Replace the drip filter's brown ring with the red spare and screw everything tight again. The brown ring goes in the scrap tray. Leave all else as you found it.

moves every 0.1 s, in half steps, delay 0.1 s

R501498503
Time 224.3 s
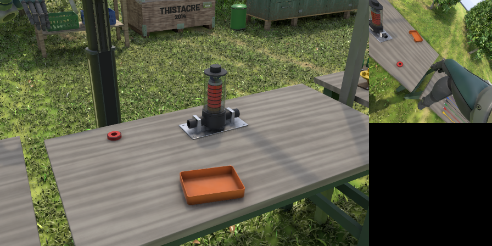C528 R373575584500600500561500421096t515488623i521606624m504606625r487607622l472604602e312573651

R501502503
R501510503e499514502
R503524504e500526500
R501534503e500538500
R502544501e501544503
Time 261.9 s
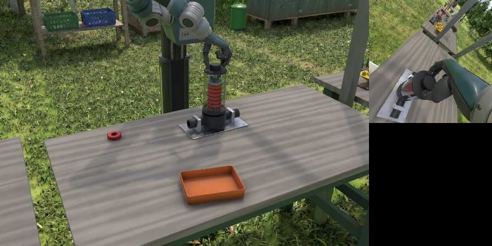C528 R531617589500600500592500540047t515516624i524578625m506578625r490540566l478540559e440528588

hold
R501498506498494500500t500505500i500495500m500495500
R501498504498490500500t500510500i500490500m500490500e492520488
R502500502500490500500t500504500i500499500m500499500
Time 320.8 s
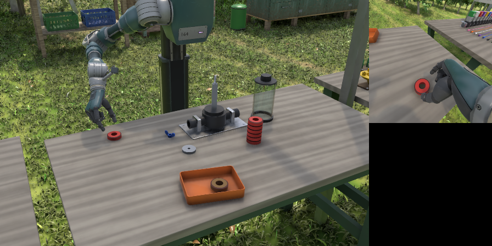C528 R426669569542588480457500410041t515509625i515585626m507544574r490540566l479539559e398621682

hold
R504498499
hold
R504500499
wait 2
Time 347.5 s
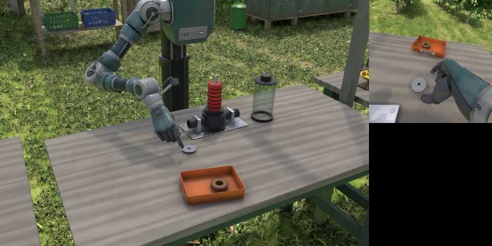C528 R497671540547588507514500401045t515505624i515588626m507544574r490540566l479540559e413639620

R528534505
R520532503
R513530504
R508518503
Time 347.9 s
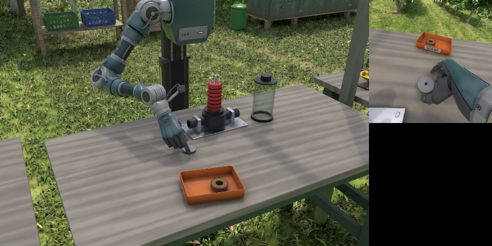C528 R502677541546588507514500401045t515505624i515588626m507544574r490540566l479540559e418643620

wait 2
Rt499501500
Rt499503500i500498500
Rt499505500i500496500
hold
Rt499505500i500496500
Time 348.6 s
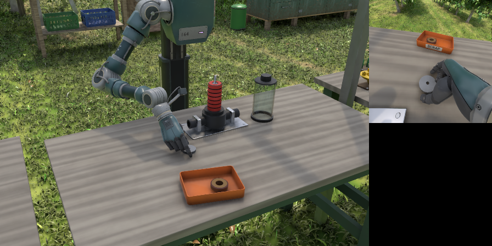C528 R504680541547588507514500401044t516506624i515586626m507544574r490540566l479540559e419644621

Rt499505500i500496500
Rt499505500i500496500
Rt499505500i500496500
Rt499505500i500495500
Rt499505500
Rt499505500i500495500
Ri500495500
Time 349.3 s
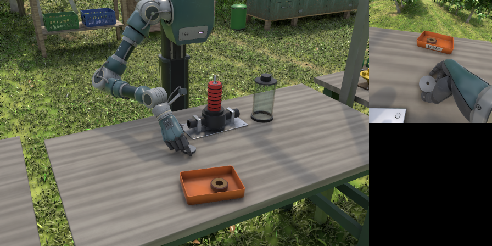C528 R504680541547588507514500401036t516511624i515580626m507544574r490540566l479540559e419644621

Rt499505500i500495500
Ri500494500
Rt499505500i500494500
Ri500494500
Rt499503500i500496499
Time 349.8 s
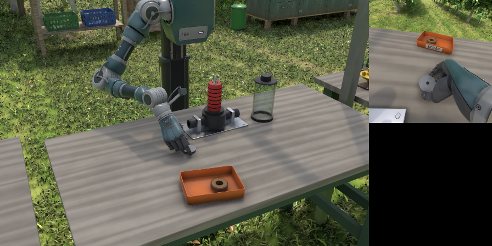C528 R504680541547588507514500401030t516514624i515574626m507544574r490540566l479540559e419644621

Rt499510499i500490498m500500498r500500498l500500499
Rt500516498i502485496m500500497r500500497l500500497
R501498504t500517497i502484496m500500497
R501476504t500518497i502484496m500500497r500500497e498498498
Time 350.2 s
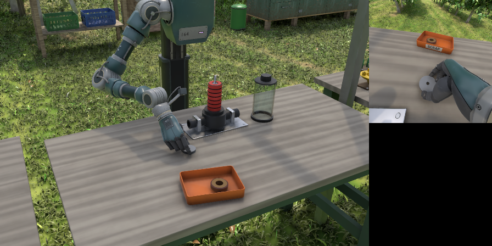C528 R504680541547588507514500401028t517514624i515572625m507544572r490540564l479540557e419644621

R503448507m500500497r500500497l501501498e495492491
R508432513500494500500m500500497l501501498e491486482
R516432523500488500500m500500497r500500497l501501498
R529430535500480500500m500500497l500500498
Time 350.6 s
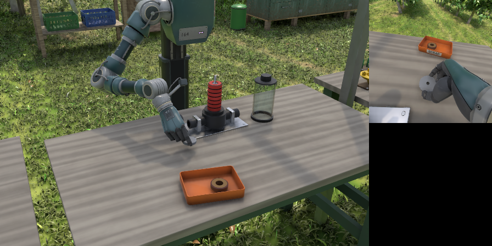C528 R505670543546588508517500401028t516515624i515572625m507544568r490540561l479540555e418643619

R539428547500474500500m500500497r500501497l500500498
R544422554500470500500
R545418558500468500500m500500497r500501498l500501498e508480463
R547416559500468500500
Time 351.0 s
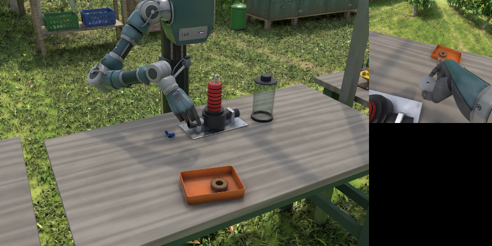C528 R513654552544588516535500406028t516515624i515572625m507544565r490541558l479541553e417638612

R549416559500468500500
R547416559500468500500m500501499r499501499
R547418559502468500500
R545420556502468500500e548484445
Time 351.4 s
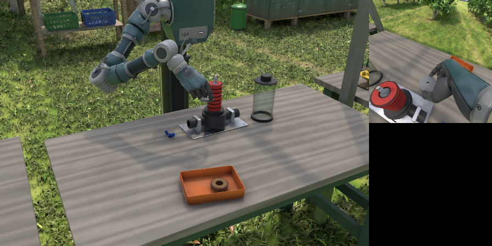C528 R522636565539588526556500417028t516515624i515572625m507544563r490542557l478542552e422634602

R542426552500472500500r500502499e551486450
R533440544500478500500
R525458533500484500500
R513478518500490500500
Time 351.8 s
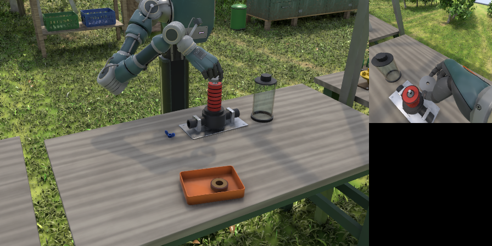C528 R530622575533588533570500429028t516515624i515572625m507545563r490543556l478542551e432631591

R505492507
hold
hold
R503502529
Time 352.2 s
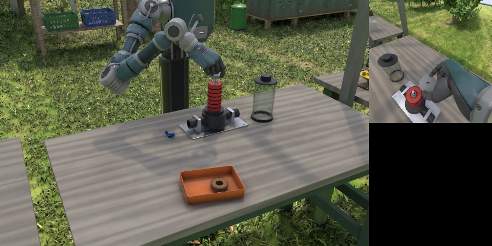C528 R531620576532588534572500431028t516515624i515572625m507545563r490543556l478542551e434629589

R503504555
R502506559
R503506545
R502510527
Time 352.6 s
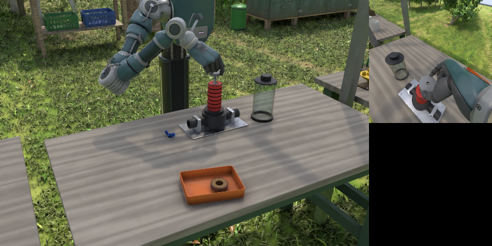C528 R531621585532588533572500431028t516515624i515572625m507545563r490543556l478542551e434631591

R502514512e498512514
R503512505
R504506501
R504502503
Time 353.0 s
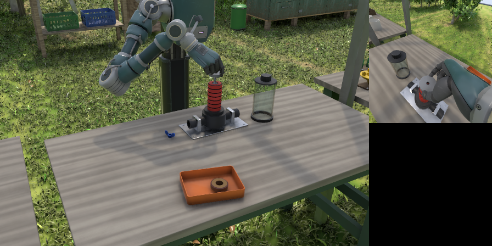C528 R531624587532588534572500431028t516515624i515572625m507545563r490543556l478542551e433633593

hold
R501500506
hold
R499500504
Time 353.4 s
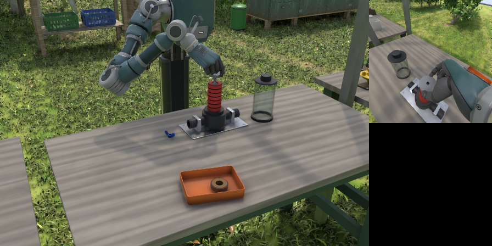C528 R532624587532588534572500431028t516515624i515572625m507545563r490543556l478542551e433633593

R497500504
R498500502
R500500500
hold
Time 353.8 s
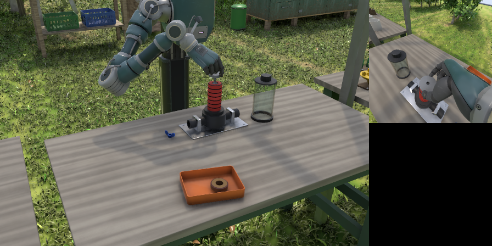C528 R531624587532588534572500431028t516515624i515572625m507545563r490543556l478542551e433633593

R502500500
R502506500
R504512503
R503516505
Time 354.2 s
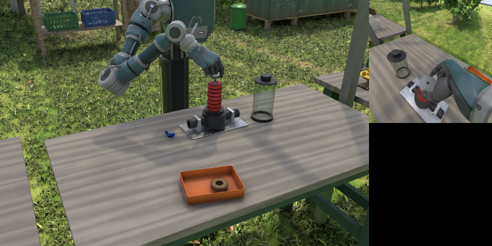C528 R531625587532588534572500431028t516515624i515572625m507545563r490543556l478542551e433633593

R501518504
R502518502
R502518502
R502516502
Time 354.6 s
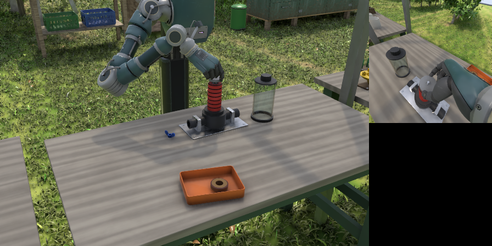C528 R531629587532588534572500431028t516515624i515572625m507545563r490543556l478542551e431634596

R500516502
hold
R502502502
hold
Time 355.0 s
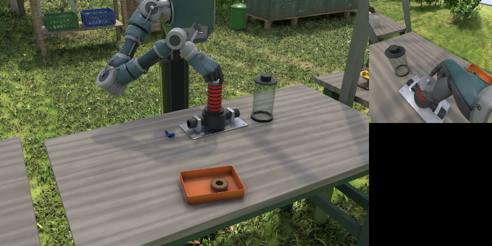C528 R531632587532588534572500431028t516515624i515572625m507545563r490543556l478542551e430635598

hold
Rt501513498i501488498
Rt500504500i500496500
Rt500499500i500501500
Rt500499500i500501500
Rt500498500i500502500
Rt500498500i500502500
Rt500495500i501507500m500500502r500499501l500499501
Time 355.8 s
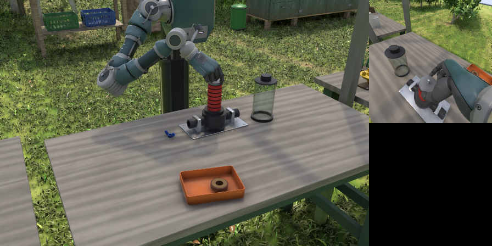C528 R531632587532588534572500431032t516513624i515575625m507545563r490543556l478542551e430635597

R498498500t499495500i500509500m500499506r500500503l500499504
R484488485t499497500i500507500r500499505l500499503
R468478470502502500500t499500500m500500506r500497505l501499506
R459484465501508504500m500500506r500498505e469480501
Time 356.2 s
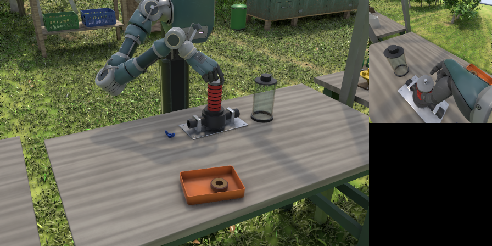C528 R529630585532588534572500431040t515508624i515584626m507544568r490542560l478540555e429634597

R458498471503516509500r500499504e472486508
R461518479506526513500r500500503l500500502
R462534485509534520500m500500502r500500502
R456550486510544524500r500500502l500499501
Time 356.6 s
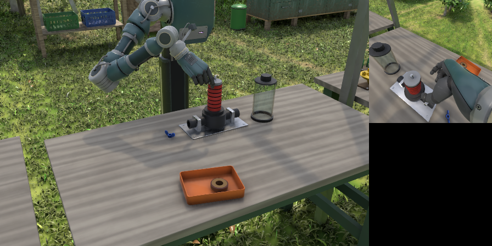C528 R520631578531589533561508421040t515509624i515584626m507544573r490540565l479540559e423631598

R448560485511554528500
R442566484511560530500e487506518
R442566482507562532500e492506513
R444566484499562530500e483488503
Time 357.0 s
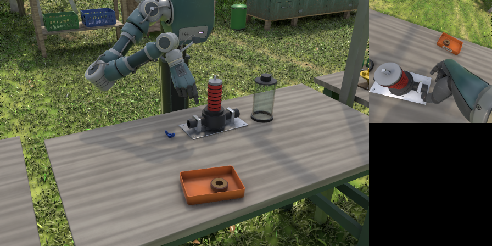C528 R508644575525592529523524406040t515509624i515584626m507544575r490540566l479539560e419631602

R444564484493562529500e479470490
R445562487487562528500e487468482
R447560487483562530500e500474478
R453556488483558528500e511480473
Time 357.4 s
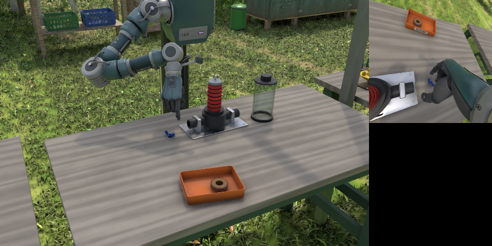C528 R496658571515598514474518405040t515509624i515584626m507544575r490540566l479539560e415627600

R459550489484552524500e515484472
R467538490487540518500e514488476
R477526494492528513500e512484478
R488514498497516508500e507486485
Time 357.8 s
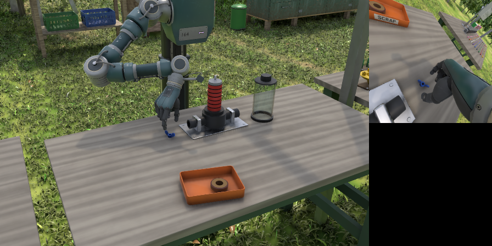C528 R487668568502600501442502419040t515509624i515584626m507544575r490540566l479539560e418623595

hold
hold
hold
R501522504500494500500t500505500i500495500e494494499
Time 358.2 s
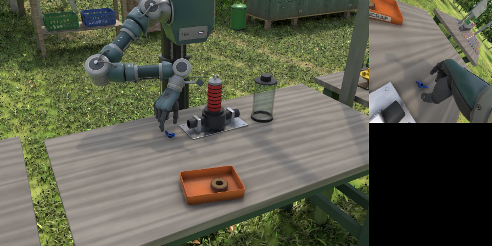C528 R486669567500600500438500421040t515509624i515584626m507544575r490540566l479539560e419622593

R503544505500490500500t500511500i500489500e492488497
R504548503500490500500t500512500i500488500e493486495
R504538503500492500500t500510500i500493500e497486493
R502520502t500502500i500495500e497490495
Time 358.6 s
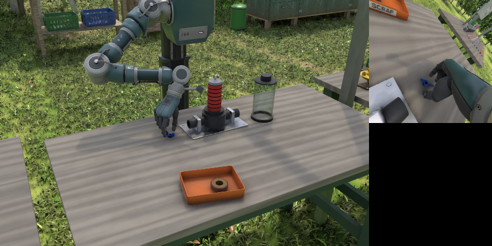C528 R486678568500600500443500418024t515519624i515573626m507544575r490540566l479539560e419620592

Rt500502500i500497500e496494497
R502500502t500499500i500498500
Rt501506499i501493499m500500499r500500499l500500499
Rt501508498i501491498m500500497r500500497l501500497
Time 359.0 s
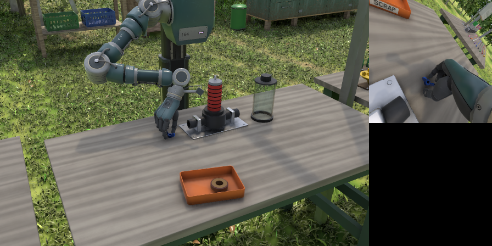C528 R487679568500600500444500417020t515521624i515571626m507544575r490540566l479539560e419619591

Rt501511498i501488497
Rt500509498i501491498m500500497r500500497l501501497
Rt500507499m500500497r500500497l501501497
R502494502i501495499m500500497
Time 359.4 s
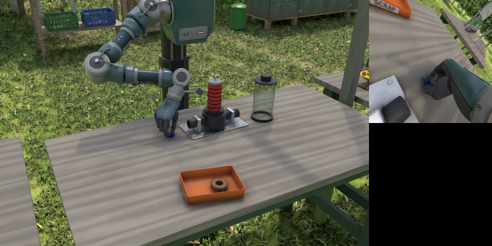C528 R487679568500600500444500417006t516531623i516560624m507544571r490540563l479539556e419619591

R502472502t500506499i500494499m500500497r500500497l500500498e496476487
R504446503t500507499m500500497r500500497l500500498e498454473
R511434506500496500500i501493498m500500497l500500498e504446466
R522432512500492500500t501508498i501492498m500500497r500501497l500501498e512446464
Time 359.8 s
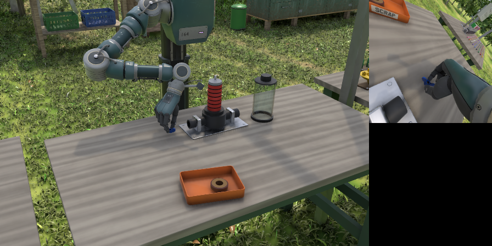C528 R487672568500600500444500417005t515532623i516560624m507544567r490540559l479540553e419615589

R537426520500486500500t501505499i501495499m500500497e527444458
R550420527500482500500t500502500i500498500m500501498e541436450
R556418530500480500500m499501500r499501501l500501501e551426448
R558414532500478500500t500503499i500496499l500500501e557416451
